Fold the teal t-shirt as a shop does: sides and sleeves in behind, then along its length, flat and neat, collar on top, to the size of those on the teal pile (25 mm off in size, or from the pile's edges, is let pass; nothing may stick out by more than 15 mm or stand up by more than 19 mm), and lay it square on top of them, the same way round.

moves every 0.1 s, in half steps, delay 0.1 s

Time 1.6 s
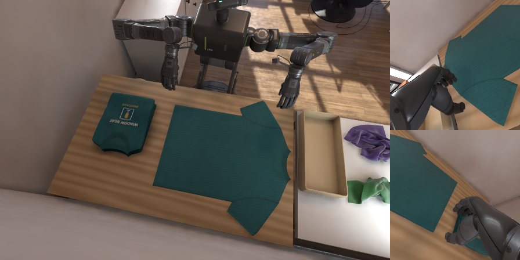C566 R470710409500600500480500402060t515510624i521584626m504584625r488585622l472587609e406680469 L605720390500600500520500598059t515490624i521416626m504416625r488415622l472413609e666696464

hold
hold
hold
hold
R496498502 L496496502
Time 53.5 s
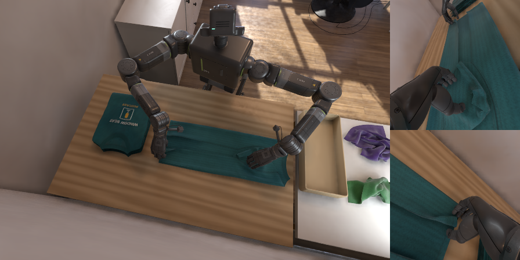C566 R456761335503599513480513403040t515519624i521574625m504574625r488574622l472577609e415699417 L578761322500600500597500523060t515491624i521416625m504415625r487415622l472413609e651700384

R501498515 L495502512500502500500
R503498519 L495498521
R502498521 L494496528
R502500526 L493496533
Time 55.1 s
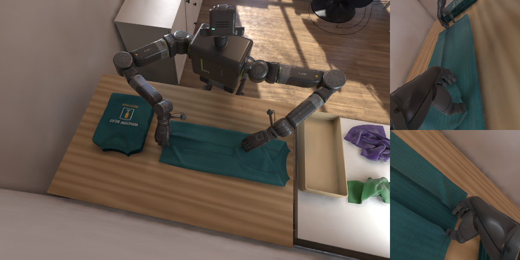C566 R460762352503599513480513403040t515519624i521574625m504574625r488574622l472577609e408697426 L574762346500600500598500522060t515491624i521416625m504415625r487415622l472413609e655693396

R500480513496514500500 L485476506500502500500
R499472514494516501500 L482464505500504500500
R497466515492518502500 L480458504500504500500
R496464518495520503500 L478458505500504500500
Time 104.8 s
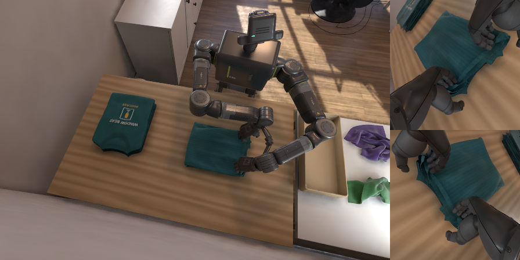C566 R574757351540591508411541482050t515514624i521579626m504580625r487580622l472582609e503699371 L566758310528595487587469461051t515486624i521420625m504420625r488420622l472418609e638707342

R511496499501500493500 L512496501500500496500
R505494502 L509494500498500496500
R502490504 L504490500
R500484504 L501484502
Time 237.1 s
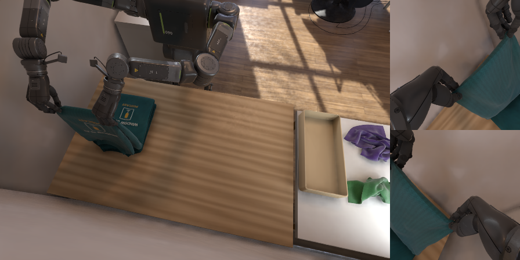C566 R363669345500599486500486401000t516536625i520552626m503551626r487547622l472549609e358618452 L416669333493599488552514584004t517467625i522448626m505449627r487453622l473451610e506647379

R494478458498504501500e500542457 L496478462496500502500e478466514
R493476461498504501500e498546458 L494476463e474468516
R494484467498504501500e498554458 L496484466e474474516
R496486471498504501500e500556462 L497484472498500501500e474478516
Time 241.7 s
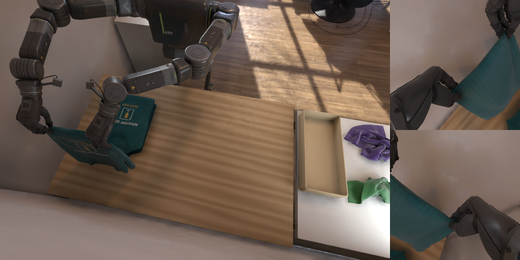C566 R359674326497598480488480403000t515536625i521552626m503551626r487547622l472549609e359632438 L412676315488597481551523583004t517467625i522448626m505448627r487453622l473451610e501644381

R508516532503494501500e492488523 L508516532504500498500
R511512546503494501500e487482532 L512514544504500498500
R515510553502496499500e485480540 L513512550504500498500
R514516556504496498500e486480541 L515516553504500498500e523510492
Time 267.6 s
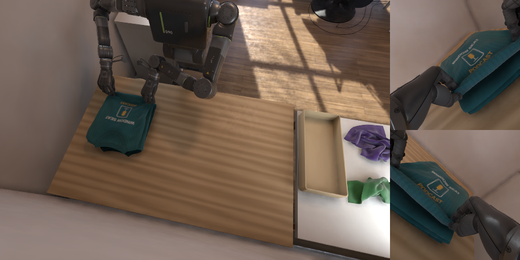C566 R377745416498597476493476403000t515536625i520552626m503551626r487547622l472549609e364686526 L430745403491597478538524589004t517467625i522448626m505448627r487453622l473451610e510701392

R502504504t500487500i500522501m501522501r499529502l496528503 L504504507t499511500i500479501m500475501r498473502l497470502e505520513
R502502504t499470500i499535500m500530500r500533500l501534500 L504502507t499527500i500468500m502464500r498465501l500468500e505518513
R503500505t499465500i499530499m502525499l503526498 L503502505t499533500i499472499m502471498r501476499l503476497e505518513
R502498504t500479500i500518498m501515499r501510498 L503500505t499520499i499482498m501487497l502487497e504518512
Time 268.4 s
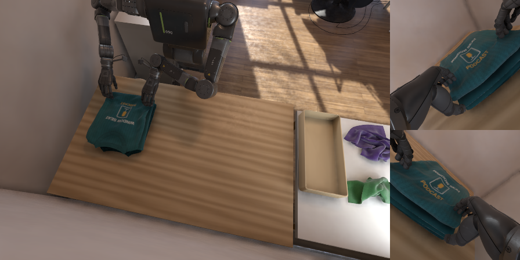C566 R377746419498597476493476403065t515507624i521587625m504586625r488586622l472587610e365686528 L431746406491597478538524589066t515494624i521413625m504413625r488414622l472411609e513709397

R503498505 L506500506
R503500505e510504511 L503500505
R501500506e515508512 L503498505
R501498506e513506511 L506498506
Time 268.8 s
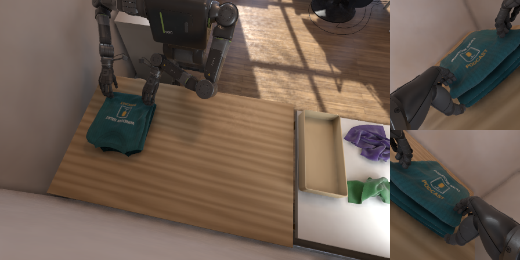C566 R377746420498597476493476403065t515507624i521586625m504587625r488587622l473589609e367686530 L431746408491597478538524589065t515493624i521414625m504413625r488413622l473410609e513710398

R501498506 L506500506
R503500505 L505500504e494492494
R503498505 L505498504e494488494
R501496506 L505496502
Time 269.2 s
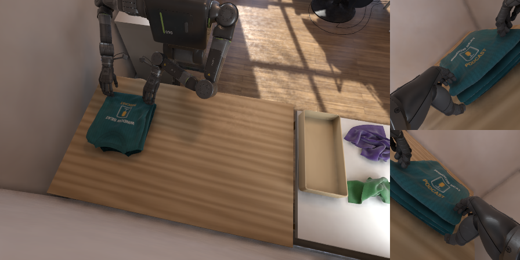C566 R378746422498597476493476403065t515507624i521586625m504587625r488587622l473589609e369686532 L432746410490597478538524589065t515493624i521413625m504413625r488413622l473410609e512709398

R501488502503500501500 L504488500502502499500
R501476497504500500500 L504478498504504498500
R500468491507498501500 L502470495506504499500
R501464488509498500500e475478482 L502466492508504498500
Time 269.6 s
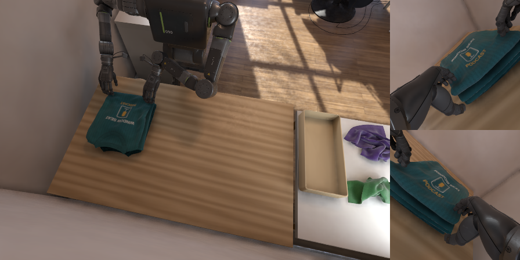C566 R377742423498598478493478403065t515507624i521586625m504587625r488587622l473589609e366682531 L433743410491597480540522589065t515493624i521413625m504413625r488413622l473410609e513707396

R499462485511498499500e476486481 L502464490509504495500
R498460483511496499500e473482474 L501464488511504494500
R496460480513496500500e462472463 L501462484511504494500
R495460473514496501500e461476453 L502460478512504493500
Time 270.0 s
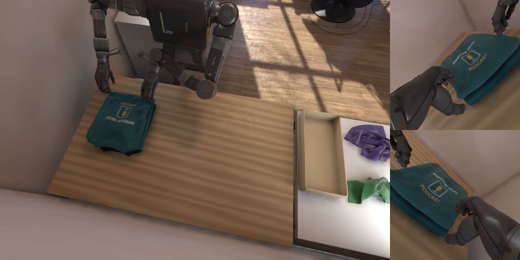C566 R377736421499599484495484401065t515507624i521586625m504587625r488587622l473589609e362680528 L433736409493599486543516589065t515493624i521413625m504413625r488413622l473410609e512705394

R496460466514494501500e462482445 L502460474514504493500
R495460464516494501500 L499462469514506493500
R493462461515496499500 L499464464514506493500
R493464456515496499500 L499464460512504493500e503470480
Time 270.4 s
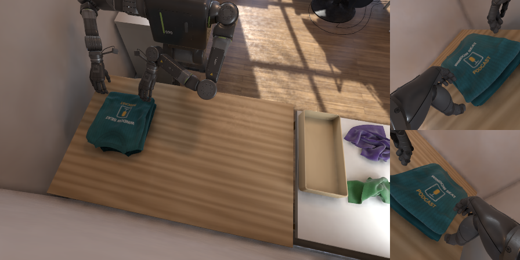C566 R375727415499600496499496400065t515507624i521586625m504587625r488587622l473589609e353674516 L433728404498600496547505588065t515493624i521413625m504413625r488413622l473410609e513701391

R492468455514496501500 L497468461512504493500e502458474
R492472455513496500500 L497470461512504493500e504448469
R494476458512496501500 L499476460511504494500e506450472
R495478460510496502500 L498478462510504497500e505462479
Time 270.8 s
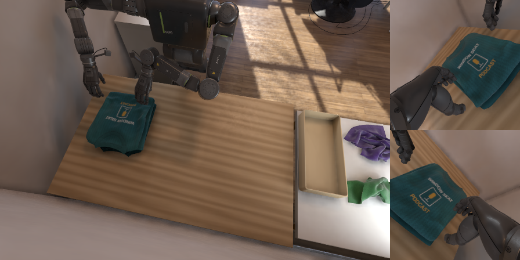C566 R373721406500600507502507400065t515507624i521586625m504587625r488587622l473589609e346660500 L432721396504600505550494587065t515493624i521413625m504413625r488413622l473410609e514692385

R495484464509496500500 L498482467508504498500
R496488471506498499500 L499484473507502496500
R498490483 L501490484
R500496496501500502500
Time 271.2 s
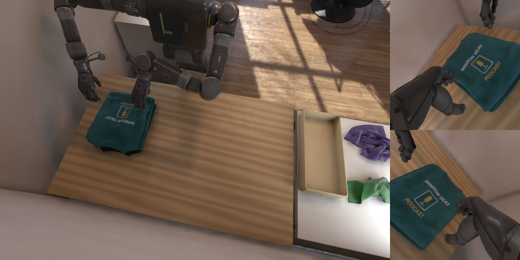C566 R371717398500599513504513401065t515507624i521586625m504587625r488587622l473589609e344649488 L432718389507599512552486585065t515493624i521413625m504413625r488413622l473410609e515687382

hold
R504498503500500500500 L504498503
hold
hold
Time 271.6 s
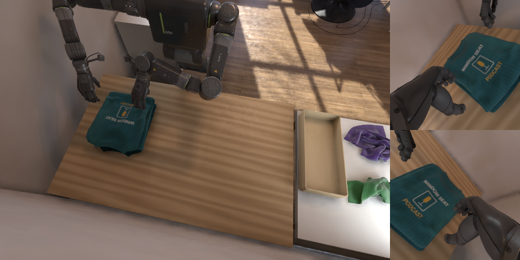C566 R371717398499599514504514401065t515507624i521586625m504587625r488587622l473589609e344647486 L431717388507599512551486585065t515493624i521413625m504413625r488413622l473410609e515686382

hold
hold
R502498504
hold
hold
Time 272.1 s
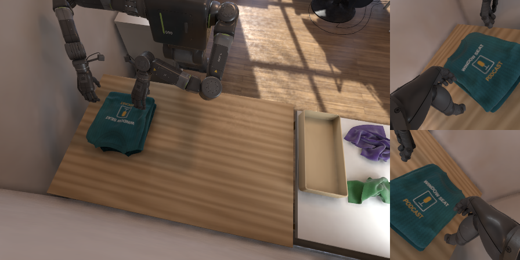C566 R371717398499599514504514401065t515507624i521586625m504587625r488587622l473589609e344648487 L431717388507599512551486585065t515493624i521413625m504413625r488413622l473410609e515686382

hold
Rt505502501i500504500m500501500
Rt531519499i501516498m500512501r500504500l500501500
Rt552544486i504539487m500528500r499517499l498506498
Rt549565468i505545478m500549490r497535493l492521489
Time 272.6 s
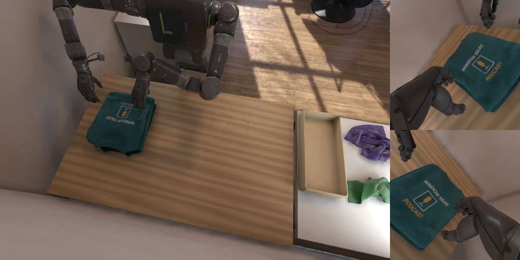C566 R371717398499599514504514401065t535516625i521597625m504594626r488590622l473589609e344648487 L431717388507599512551486585065t515493624i521413625m504413625r488413622l473410609e515686382

Rt518573455i504534479m500548481r495548479l490527482
Rt491557461m500535479r496537479l490525480
Rt483532479i501508492l494515487
Rt488513491i501506494m500508492r499508492
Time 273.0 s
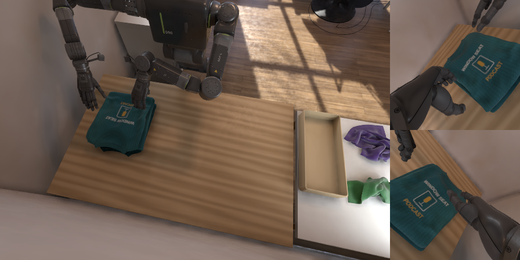C566 R371717398499599514504514401032t566596578i526638602m504649607r483640602l462616593e344648487 L431717388507599512551486585065t515493624i521413625m504413625r488413622l473410609e515686382

Rt493504498l499503496
R501502502t496502500r500502498l500502497 L503502501e497516506
R503516501l500502497e503496496 L503516501e491550516
R503534501e504498491 L501534502e487582523
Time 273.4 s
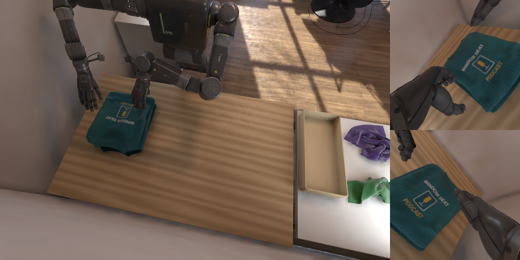C566 R371718398499599514504514401030t556604574i527644597m504654602r482645597l461621587e344648487 L432718388507599512551486585065t515493624i521413625m504413625r488413622l473410609e515688382

R503542501e503506489 L501546502e485594526
R503550501t501500500e504510486 L503550501e485594528
R502544499e504512486 L503546501e485586528
R503534501e503516494 L503536501e482578525
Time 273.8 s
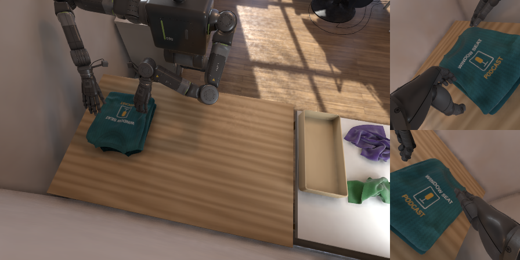C566 R371729398499599514504514401030t557603575i527644597m504654602r482645598l461622585e345648484 L431729388507599512551486585065t515493624i521413625m504413625r488413622l473410609e513706388

R503518501e504514500 L503518501e478564523
Rt498501500e503502501 Le483536518
hold
R503496501
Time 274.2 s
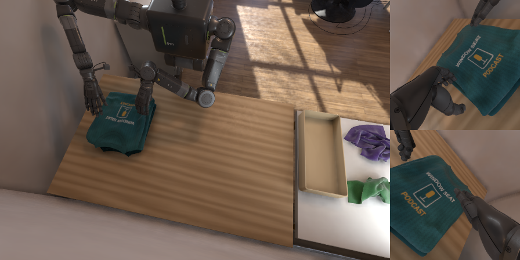C566 R371732398499599514504514401030t556604575i527644597m504654602r482645598l461622585e346650483 L431732389507599512551486585065t515493624i521413625m504413625r488413622l473410609e509720393

Rt501500500
hold
Re497512504
Rt499500500e495526507
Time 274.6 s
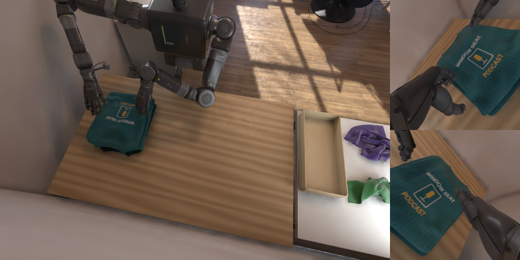C566 R371732398499599514504514401030t557603574i527644597m504654602r482645598l461622585e346650483 L432732389507599512551486585065t515493624i521413625m504413625r488413622l473410609e509720393

Rt498501500e494532510
R503500501e494536510 L503500496t500504500i500496500m500497500r500496500l500498499
R503506501496500500500t500501500e495534516 L505498488498498501500t500505500i500495500m500495500r500495500l500496499
R503510501491500500500t500500499 L507498478498496501500l500497499e511486483
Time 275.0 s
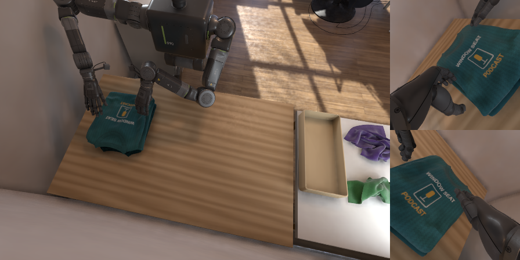C566 R371732398499599513504514401030t556604574i527644597m504654602r482645598l461622585e344655485 L432732388507599512551486585069t515495624i521411625m504411625r488411622l473409608e509720393

R503514501488502499500t501500500 L510498472498494501500e518476475
R503516501487502500500 L511498469498494501500l500499500e522470473
R504518500485502501500 L511500469498494501500e522470473
R504518500484502499500t499500500 L511500465496494502500e522470473
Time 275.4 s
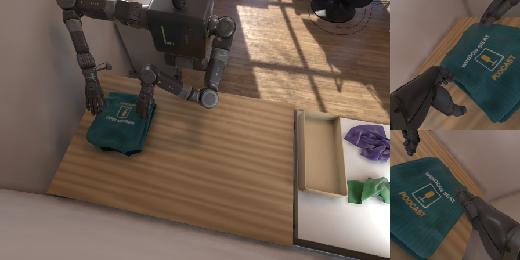C566 R371736398499600504503504400030t557603574i527644597m504654602r482645598l461622585e344663490 L433732382506599511548488587075t515498624i521409625m504408625r488408622l472406607e513715388

R504518498484502499500t498501500 L511500465496492502500e521470475
R504518498482502500500t499500500 L510500463496492502500e519468476
R504520498482502500500e512560532 L512500462496492502500e519470481
R504522495480504501500 L511502460497490504500e514482488
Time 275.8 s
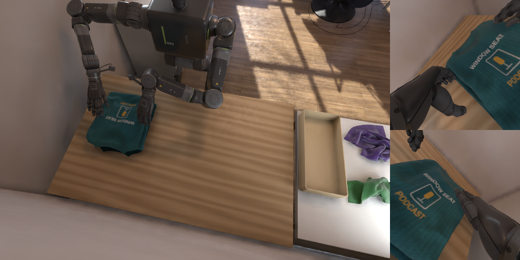C566 R372741397500599490501490401030t556604574i527644597m504654602r482645598l461622585e346681499 L435733373504600508542491590075t515498624i521409625m504408625r488408622l473407608e519707382

R506520494479504500500t500500501 L509500461497490504500
R508520494479502500500 L507502462496490502500
R505520493478502501500t499501500 L505502463496490502500
R508518489479504500500 L505504463496490502500
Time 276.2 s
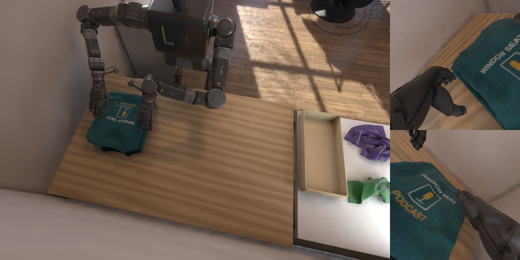C566 R373745395499597476499476403030t556604575i527644597m504654602r482645598l461622585e349691504 L436733365502600506536493593075t515498624i521409625m504408625r488408622l473407608e521706381

R516516478487504500500 L505506463496490500500
R527514465494502501500t501499500 L504508461496488500500
R539514450496502500500t501499500 L502512461496488502500
R547512439496502500500t500499500 L502516461496490502500
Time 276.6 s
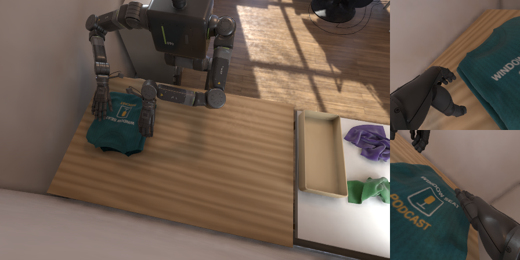C566 R376749389499595468497468405030t556604574i527644597m504654602r482645598l461622585e354704504 L437735357502600504528496596075t515498624i521409625m504408625r488408622l473407608e521706381

R554510435496502500500t500501500 L502520465496490502500
R551510442496502500500 L500520470496490502500
R544510450496502500500 L501520477496490502500
R534512462496502500500 L501520486496490500500
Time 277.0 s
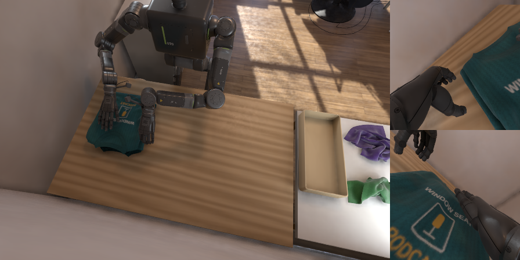C566 R387752376498594465496465406030t556604574i527644597m504654602r483645598l461622585e361721491 L436740350500600502521498598075t515498624i521409625m504408625r488408622l473407608e520707382

R520514478496502500500 L502520495497492499500
R511516490 L500520500498496501500
R506516494 L501520502e503504501
R503516496 L503520501
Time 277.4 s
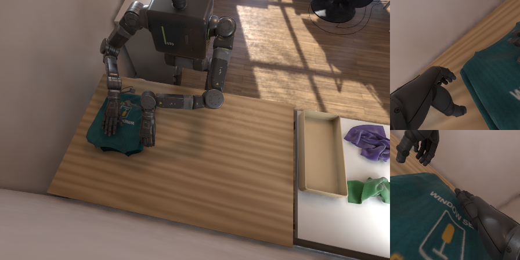C566 R390755371498593463495463407030t556604574i527644597m504654602r483645598l461622585e367728485 L436745348500600500517500599075t515498624i521409625m504408625r488408622l473407608e519709383

R501518497e515514503 L504518498
R504518498e521518505 L501520502
R504518500e521518505 L499518503
R503516501e519516506 L501516502
